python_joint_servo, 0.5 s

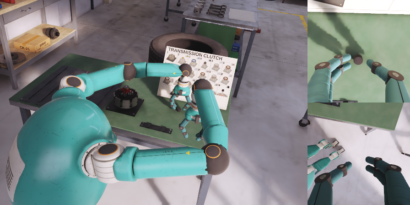R joints 115 65 -65 105 107 -101 100, 468 -153 171, 1 1 -100, 85 -53 0, 32, tips 0 -25 145, 12 24 146, -12 24 147. L joints 102 44 -63 52 -96 93 -15, 658 210 22, 0 -1 -100, 71 -70 1, 37, tips 0 27 145, 12 -26 147, -12 -26 147. Torso joints 414. Base. Camera -150 -833 945, 43 70 -57, 88 -47 8
right.servo_j([2.015, 1.141, -1.134, 1.835, 1.861, -1.760, 1.753])
right.gripper.move(0.032)
right.move_thumb(0.000, -0.025, 0.145)
right.move_index(0.012, 0.024, 0.146)
right.move_middle(-0.012, 0.024, 0.147)
left.servo_j([1.772, 0.774, -1.106, 0.911, -1.678, 1.631, -0.268])
left.gripper.move(0.037)
left.move_thumb(0.000, 0.027, 0.145)
left.move_index(0.012, -0.026, 0.147)
left.move_middle(-0.012, -0.026, 0.147)
torso.move(0.414)
base.move(0.000, 0.000, 0.000)

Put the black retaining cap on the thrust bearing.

right.servo_j([2.015, 1.140, -1.135, 1.833, 1.861, -1.760, 1.753])
right.move_thumb(0.000, -0.026, 0.145)
right.move_middle(-0.012, 0.023, 0.147)
left.servo_j([1.757, 0.770, -1.109, 0.909, -1.683, 1.614, -0.271])
left.gripper.move(0.035)
left.move_thumb(0.000, 0.025, 0.145)
left.move_index(0.012, -0.024, 0.147)
left.move_middle(-0.012, -0.024, 0.147)
